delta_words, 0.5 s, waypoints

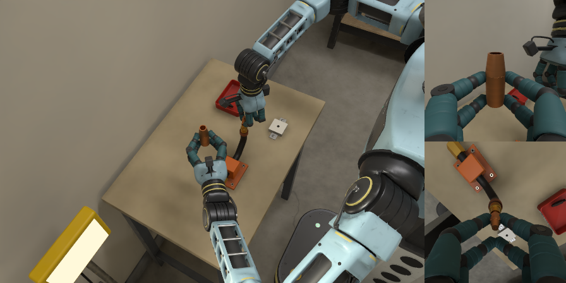R 59 921 664, 0 100 0, -35 0 94, 6, tips 18 -11 131, 19 12 131, -19 5 128, -19 -5 128. L -70 856 552, -16 0 99, 99 0 16, 19, tips 19 18 130, 19 -17 130, -19 -17 130, -19 18 130. Base. Camera 1904, -5 84 54, 100 6 0

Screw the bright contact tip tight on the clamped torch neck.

R left 6 near 21 cw 73 close 6t500516492i500476487m500485491r500514492 L right 0 close 15t500474487i499540473m499541471r499460472 B500500500
